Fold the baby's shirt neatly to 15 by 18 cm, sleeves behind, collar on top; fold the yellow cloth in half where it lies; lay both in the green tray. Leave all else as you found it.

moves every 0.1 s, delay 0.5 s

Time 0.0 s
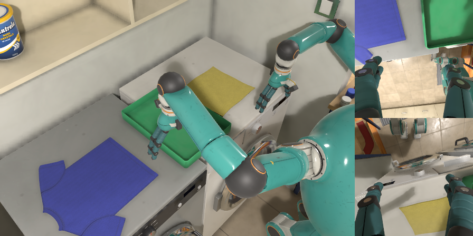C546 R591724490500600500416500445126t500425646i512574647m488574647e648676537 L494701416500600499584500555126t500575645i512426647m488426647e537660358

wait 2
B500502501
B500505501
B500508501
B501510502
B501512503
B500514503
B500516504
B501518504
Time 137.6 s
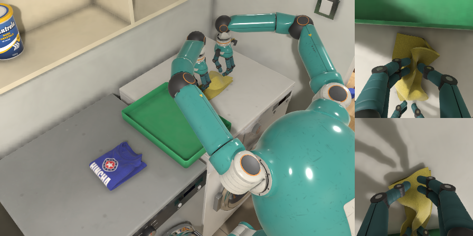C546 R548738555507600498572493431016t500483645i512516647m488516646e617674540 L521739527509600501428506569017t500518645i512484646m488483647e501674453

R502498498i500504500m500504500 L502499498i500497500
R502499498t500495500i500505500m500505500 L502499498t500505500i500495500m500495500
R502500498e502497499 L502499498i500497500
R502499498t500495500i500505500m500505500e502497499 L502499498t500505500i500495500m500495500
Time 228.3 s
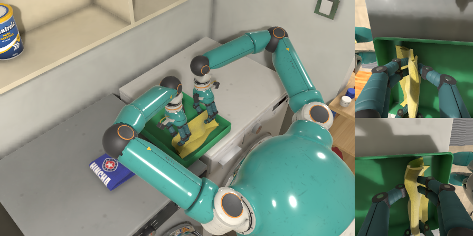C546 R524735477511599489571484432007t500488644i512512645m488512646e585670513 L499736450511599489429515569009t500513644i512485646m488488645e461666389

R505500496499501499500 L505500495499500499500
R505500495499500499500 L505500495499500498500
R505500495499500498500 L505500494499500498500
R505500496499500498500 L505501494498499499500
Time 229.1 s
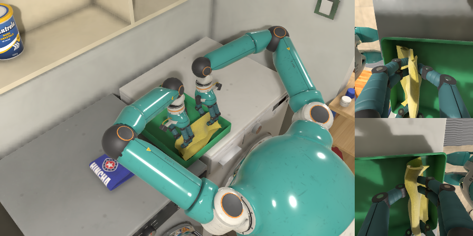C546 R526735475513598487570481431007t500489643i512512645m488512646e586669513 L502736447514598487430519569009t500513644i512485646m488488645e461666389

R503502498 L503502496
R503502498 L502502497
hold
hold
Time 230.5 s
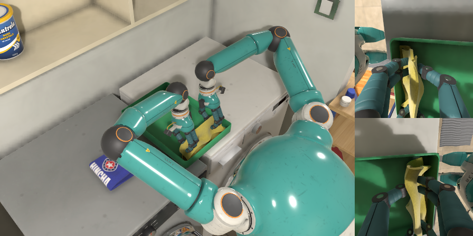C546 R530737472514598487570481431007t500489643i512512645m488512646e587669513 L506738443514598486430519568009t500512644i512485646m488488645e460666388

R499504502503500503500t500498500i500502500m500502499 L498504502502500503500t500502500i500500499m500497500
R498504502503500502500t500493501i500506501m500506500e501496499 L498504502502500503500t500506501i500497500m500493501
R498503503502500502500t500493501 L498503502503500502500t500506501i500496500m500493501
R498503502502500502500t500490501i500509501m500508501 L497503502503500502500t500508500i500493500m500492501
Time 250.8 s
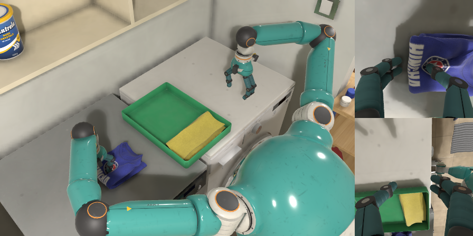C546 R555715496500600500569500427070t500456646i512543647m488543647e627668513 L431745416504600504574494567049t500534645i512467647m488468646e450682342

L502503501t500499501i500501500m500501500
L502503501500500500500t500496499i500505499m500504499
L502503501t500489497i500510498m500509498
L502503501500500500500t500483494i500515496m500515496
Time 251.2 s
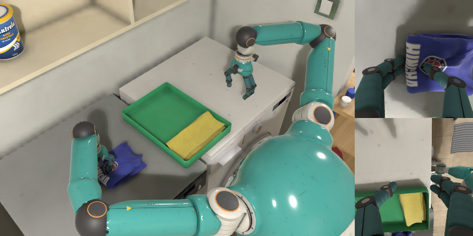C546 R555715496500600500569500427070t500456646i512543647m488543647e627668513 L432745417504600505574493567039t500529645i512472646m488472646e450682343

L502503502500500499500t500484495i500513496
Lt500488497i500510498m500510498
L502502502t500492498i500508498m500508498
L502502502501500500500t500493498i500508498m500507499
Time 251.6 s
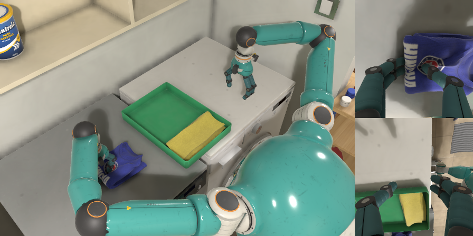C546 R555715496500600500569500427070t500456646i512543647m488543647e627668513 L433745418505600506574492567032t500525644i512476646m488475646e450682343

L502502502501500499500t500492498i500509498m500507499
L502503502
L502503502t500492497i500510497m500507498
L502503502500500499500t500491497i500511496m500508497
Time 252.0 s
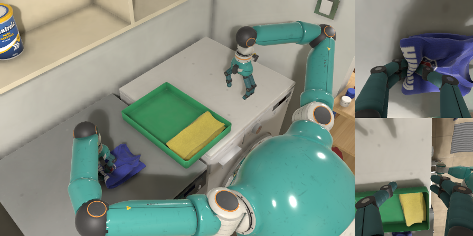C546 R555715496500600500569500427070t500456646i512543647m488543647e627668513 L433746419506600507574491567006t500511640i512488643m488487643e450682343

L502503501501500499500
hold
L501503500t500491496i500511496
L501503501i500512496m500508497
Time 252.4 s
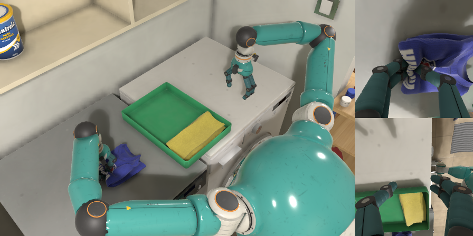C546 R555715496500600500569500427070t500456646i512543647m488543647e627668513 L434746420507599508573490567001t500508641i512489644m488491644e450682343

Lt500490496
hold
Lm500509497
hold
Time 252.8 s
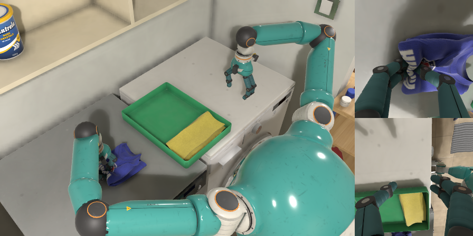C546 R555715496500600500569500427070t500456646i512543647m488543647e627668513 L435746420508599509573488567000t500508641i512489645m488492644e450682343

Li500513495
Lt500489495
hold
Lm500509496
L500499500
L501498501500500499500
L501495501501500499500
L501491501502500498500
L501487501m500509496
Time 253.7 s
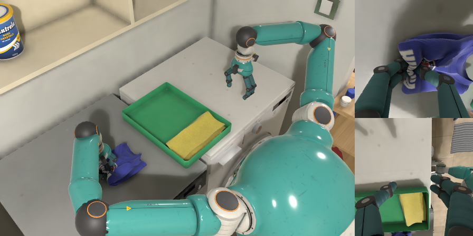C546 R555715496500600500569500427070t500456646i512543647m488543647e627668513 L435746420508599509573488567000t500508642i512489645m488492644e450682343

L501485502502499498500
L502484502502499498500
L502483502502500498500
L502482502502500498500
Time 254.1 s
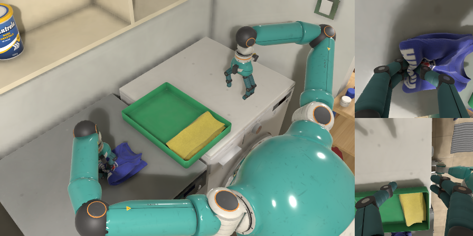C546 R555715496500600500569500427070t500456646i512543647m488543647e627668513 L435744421509599510573487567000t500508642i512490645m488492644e450682343

L503482502502500498500
L503483503502500498500
L503484504502500498500
L503486503502500498500
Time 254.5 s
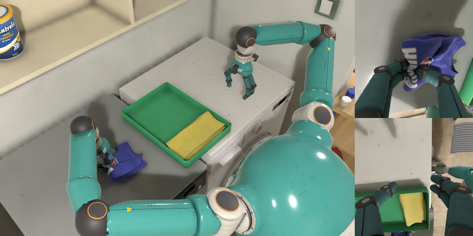C546 R555715496500600500569500427070t500456646i512543647m488543647e627668513 L436737421512598513572483567000t500508642i512490645m488493644e451681342

L503487503502500498500
L503489503
L503491502501500499500
L502494502
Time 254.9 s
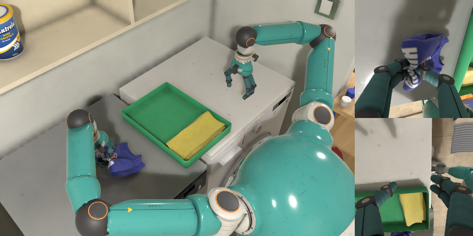C546 R555715496500600500569500427070t500456646i512543647m488543647e627668513 L437730423515598516571478566000t500508642i512490645m488493644e451679342

hold
hold
hold
hold
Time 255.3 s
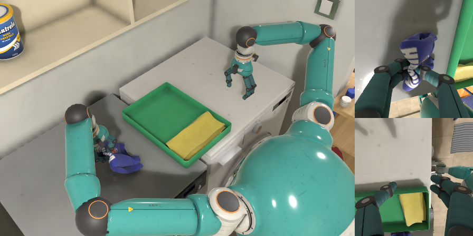C546 R555715496500600500569500427070t500456646i512543647m488543647e627668513 L438725424517597518571475566000t500508642i512490645m488493644e451678343

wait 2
L501495500
L502490501501500500500
L502486502
L502484502501500499500e502493502
L503482503
L504481505501500500500
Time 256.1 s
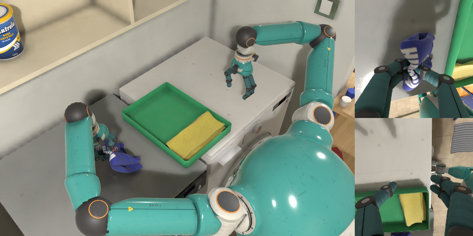C546 R555715496500600500569500427070t500456646i512543647m488543647e627668513 L439723425517597519571474566000t500508642i512490645m488493644e451678343

L506481506502500500500
L507480508
L508481510502500500500
L509482512
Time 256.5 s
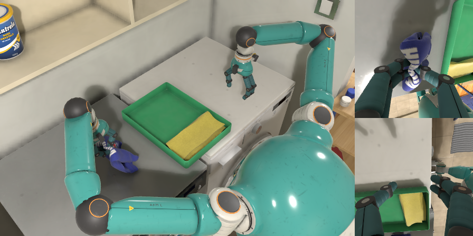C546 R555715496500600500569500427070t500456646i512543647m488543647e627668513 L440717425518596520571473565000t500508642i512490645m488493644e452676344

L511482515502499501500
L514482520503499501500
L516484523503499501500
L518486526503499501500e503490519
